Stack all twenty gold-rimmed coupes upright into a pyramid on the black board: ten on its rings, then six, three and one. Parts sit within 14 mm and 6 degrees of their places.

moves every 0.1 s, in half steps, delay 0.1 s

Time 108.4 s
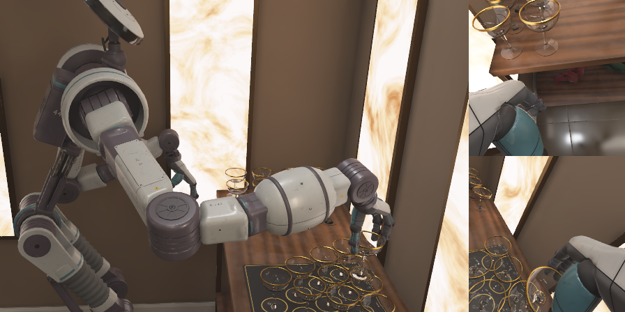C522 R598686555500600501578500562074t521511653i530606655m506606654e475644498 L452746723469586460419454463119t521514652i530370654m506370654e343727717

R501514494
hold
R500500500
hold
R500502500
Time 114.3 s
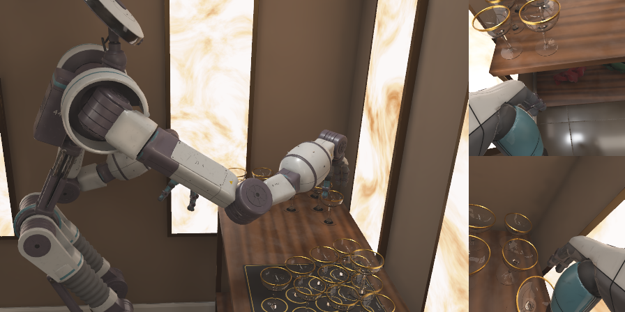C522 R604718707500600500556500583119t521488652i530628654m505628654e518680600 L452746723469586460419454463119t521514652i530370654m506370654e343727717

hold
hold
hold
R500522498t500506501i500494501m500496500e499500496
R501544496t500510501i500491501m500493500
R501550496t500511500i500489500m500490500
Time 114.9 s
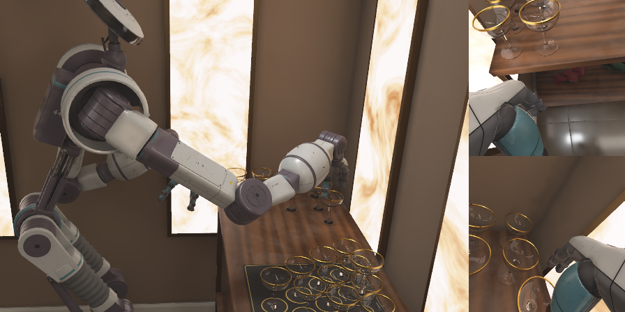C522 R604719707500600500556500583117t521489653i530626654m505627654e518680600 L452746723469586460419454463119t521514652i530370654m506370654e343727717

R500540498t500511500i500490500m500490500
R500520500t500510500i500490500m500490500
Rt500510500i500490500m500489500
Rt500511500i500490500m500489500
R500500500t500504500i500496500m500495500
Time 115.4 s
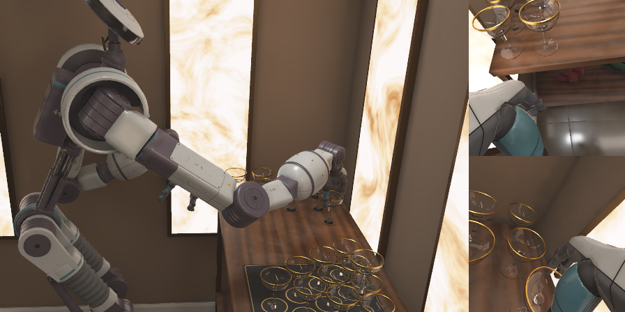C522 R604728707500600500556500583082t522507653i530608655m506611654e516682600 L452746723469586460419454463119t521514652i530370654m506370654e343727717

Rt500498500i500501500m500495500
Rt500502500i500499500m500499500
R500498500t500508500i500496500m500499500
R500484500t500513500i499492500m500498500
R500466498t500512500m500497500
R498444488t500512500i500491500m500495500
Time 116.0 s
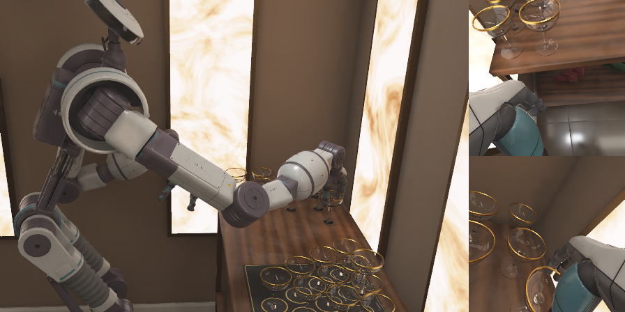C522 R604727707500600500556500583075t521510653i530606655m506605655e516682600 L452746723469586460419454463119t521514652i530370654m506370654e343727717

R494432471
R489428446500498502500
R486434423m500496499
R482444409500496500500
R481452401500496500500
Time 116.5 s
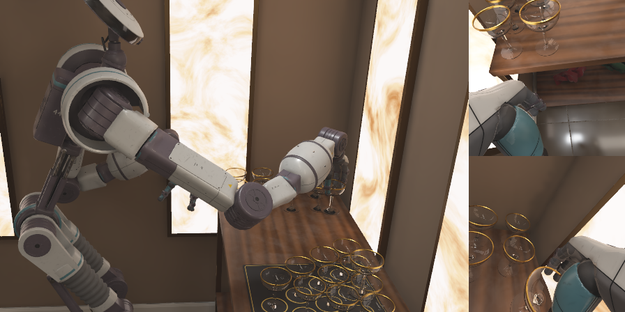C522 R602710697500600500556500583074t521510653i530606655m505604655e518679589 L452746723469586460419454463119t521514652i530370654m506370654e343727717

R479458398500496502500
R480462396500494502500e486484405
R478468394500494502500
R480468392500494502500
R480470392500494502500
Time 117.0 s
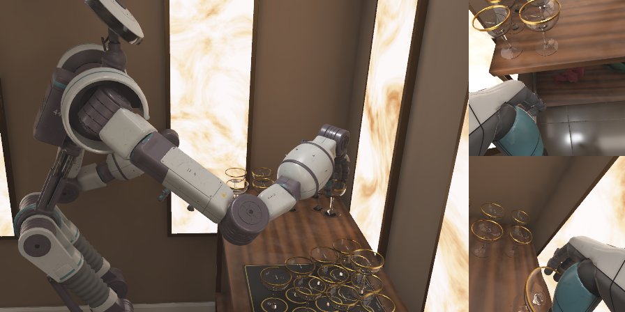C522 R597700670501600500552499585074t521510653i530606655m505604654e514677564 L452746723469586460419454463119t521514652i530370654m506370654e343727717

R478474392498494502500
R478476392498494502500
R478478392500494502500
R478478392500494502500
R478480390500494502500
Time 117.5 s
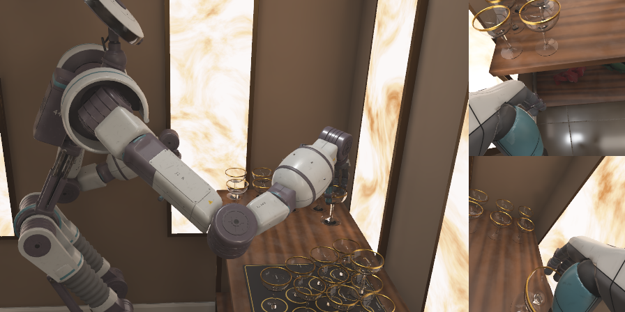C522 R591692642501600500547499588074t521510653i530606655m505604654e505672541 L452746723469586460419454463119t521514652i530370654m506370654e343727717

R478480390500494502500
R478482390500494502500
R478482392500494502500t502512500i499491500
R480482390500494502500e452452425
R480484390500494502500
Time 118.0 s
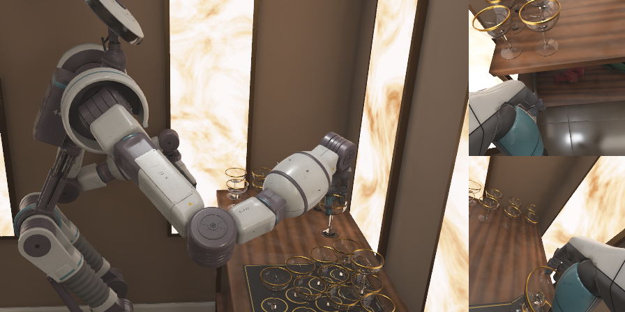C522 R585687613501600500543499591074t521510653i530606655m505604654e493664520 L452746723469586460419454463119t521514652i530370654m506370654e343727717

R478486390
R476490392500496502500
R478492392498496502500
R478496392498496502500
R480502396500496502500
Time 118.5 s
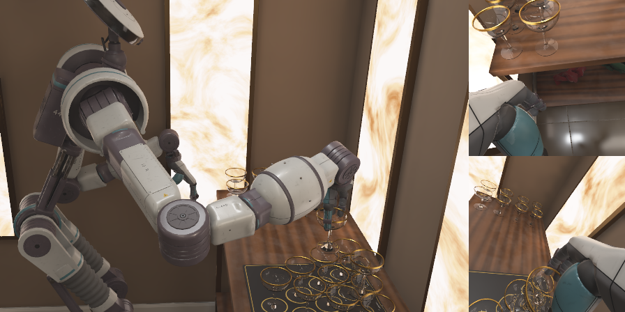C522 R579684585500600500539500592074t522510653i530606655m505604654e478649502 L452746723469586460419454463119t521514652i530370654m506370654e343727717

R482512411e452424455
R485520429500498500500t500512500
R490524454
R495524477
R499516492498500502500
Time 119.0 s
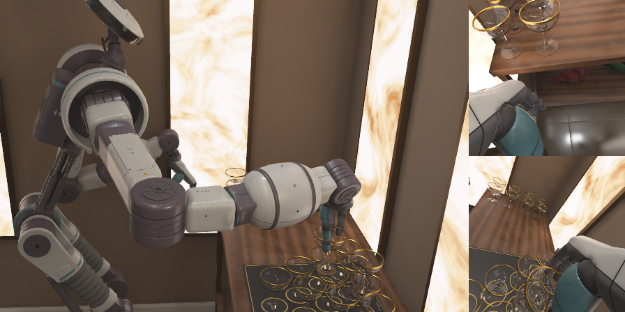C522 R575687563501600501537499593074t522510653i530606655m505604654e467631491 L452746723469586460419454463119t521514652i530370654m506370654e343727717

hold
hold
hold
R504514499
R511528495
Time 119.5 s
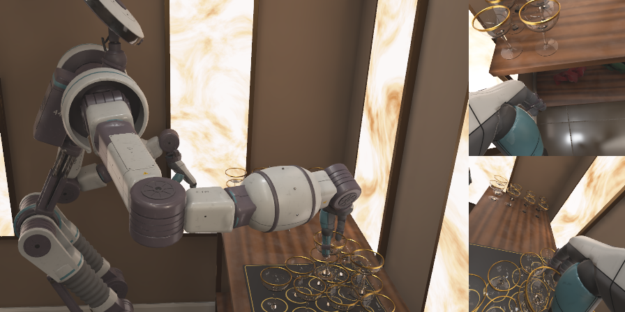C522 R575689562500600500537500593074t522510653i530606655m505604654e467632491 L453746723469586460419454463119t521514652i530370654m506370654e343727717

R511534495
R509528495
R504520499
R500512500t499512500m501496500
R500506500
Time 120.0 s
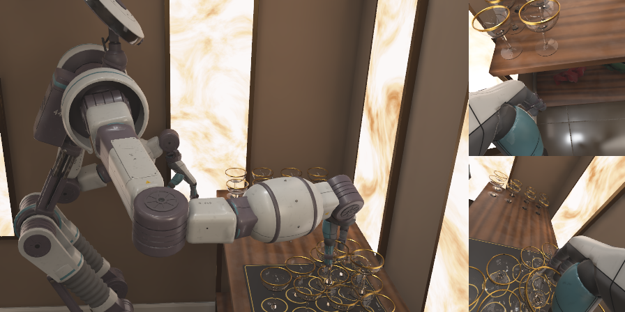C522 R577696561500600500537500593074t522510653i530606655m505604654e468639493 L453746723469586460419454463119t521514652i530370654m506370654e343727717

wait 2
R500502500500500500500
Rt500509500i500494500m500497500
Rt500503500i500498500m500499500
Rt500499500i500501500m500501500
hold
R500500500i500501500m500501500
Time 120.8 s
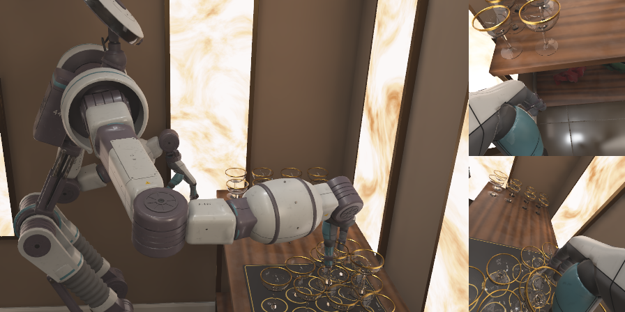C522 R577697561500600500537500593077t521509653i530607655m506605655e468639493 L452746723469586460419454463119t521514652i530370654m506370654e343727717

Rt500499500i500501500m500501500
Rt500497500i500503500m500503500
Rt500493500i500507500m500508500
R500498500t500490500i500510500m500511500
R500496500t501491500i500509500m500510500
R500492500i500505500
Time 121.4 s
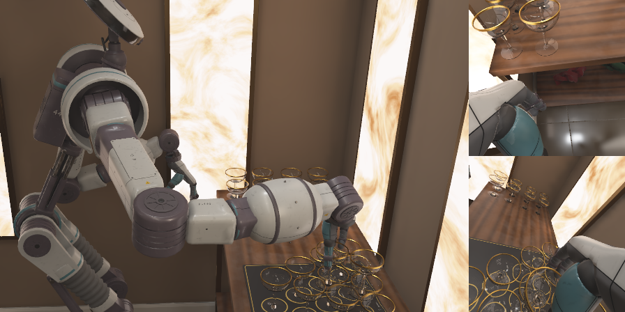C522 R577697561500600500537500593096t521500653i530616655m506615655e468639493 L452746723469586460419454463119t521514652i530370654m506370654e343727717

R500478500
R498462502
R494450513
R488446533500498500500
R478454558500494500500
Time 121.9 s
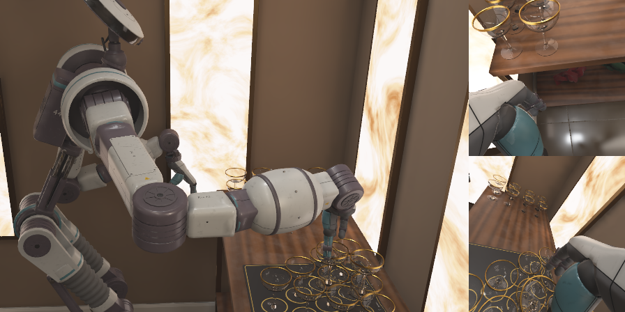C522 R576688563500600500537500593103t522496653i530620655m506619655e468636493 L452746723469586460419454463119t521514652i530370654m506370654e343727717

R469468579500488500500
R463486594500486500500
R462496602502484500500
R462504606502482500500
R460508606500480500500
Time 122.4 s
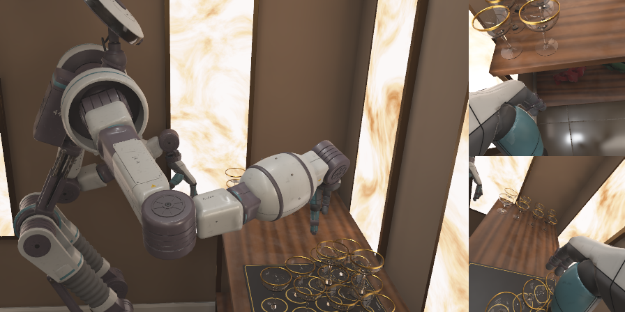C522 R567683586500600500525500597103t522496653i530620655m506619655e472642496 L452746723469586460419454463119t521514652i530370654m506370654e343727717

R460512604500478500500
R460514604502478500500
R460518604502476500500
R462520602500476500500
R462522602500474500500
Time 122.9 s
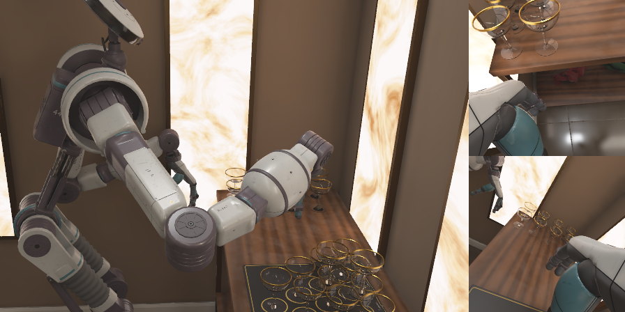C522 R557686614500600500505500600103t522496653i530620655m506619655e483658508 L452746723469586460419454463119t521514652i530370654m506370654e343727717

R460522604502474500500
R460524602502474500500
R460524602500474500500
R462524602500472500500
R462522604502472500500
